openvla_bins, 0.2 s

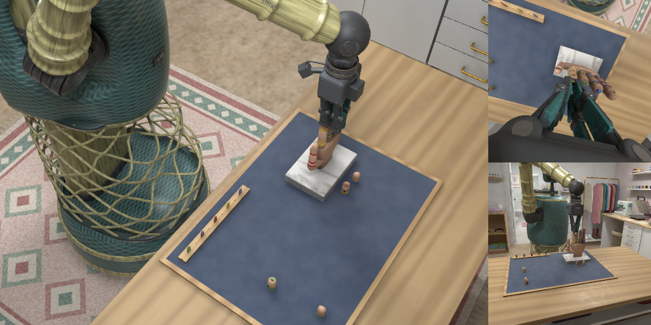R 190 -91 1275, 1 63 78, 58 -63 51, 5. Camera 1168, 1 -62 -79

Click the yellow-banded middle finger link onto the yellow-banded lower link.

128 128 128 128 128 128 46
